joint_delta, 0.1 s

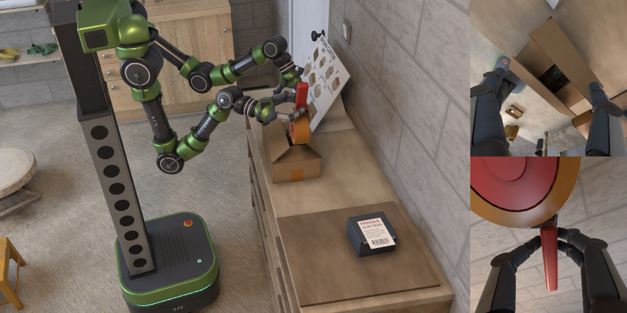R joints 22 0 143 -28 -68 -60, 546 -431 373, 99 -17 0, 16 94 30, 16, tips 0 -16 144, 12 17 146, -12 17 147. L joints -38 48 77 11 -88 162, 600 -204 231, 1 4 -100, 52 -85 -3, 126, tips 0 75 146, 12 -74 147, -12 -74 146. Torso joints 618. Base. Camera 36 -1640 1193, 18 77 -61, 96 -28 -8

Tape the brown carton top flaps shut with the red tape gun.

R658515435694507496485t500519492i500480492m500482493 L495459539512521517499t500499501i500500500m500500500 B500500500
